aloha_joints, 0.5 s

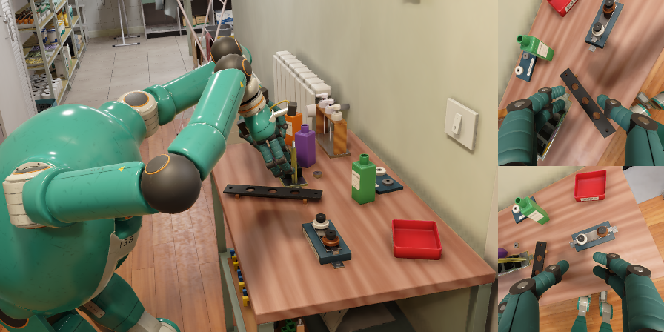R joints 123 46 -58 102 86 -93 169, 513 24 203, 37 22 -90, 14 -97 -18, 35, tips 0 -26 146, 12 25 147, -12 25 147. L joints 104 79 -38 131 -85 102 -59, 444 201 184, 41 -4 -91, -65 -71 -26, 46, tips 0 32 145, 12 -31 147, -12 -31 147. Torso joints 388. Base. Camera 699 -1015 688, -23 88 -42, 97 22 -6
[1.819, 1.386, -0.667, 2.278, -1.484, 1.787, -1.025, 0.37, 0.000, 0.032, 0.145, 0.012, -0.031, 0.147, -0.012, -0.031, 0.147, 2.149, 0.800, -1.005, 1.783, 1.509, -1.624, 2.943, 0.27, 0.000, -0.026, 0.146, 0.012, 0.025, 0.147, -0.012, 0.025, 0.147, 0.388, 0.000, 0.000, 0.000]

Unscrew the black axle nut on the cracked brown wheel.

[1.818, 1.391, -0.663, 2.284, -1.482, 1.784, -1.023, 0.37, 0.000, 0.033, 0.146, 0.012, -0.031, 0.147, -0.012, -0.031, 0.147, 2.152, 0.798, -1.005, 1.786, 1.510, -1.626, 2.948, 0.28, 0.000, -0.026, 0.146, 0.012, 0.026, 0.147, -0.012, 0.026, 0.147, 0.388, 0.045, 0.002, -0.101]
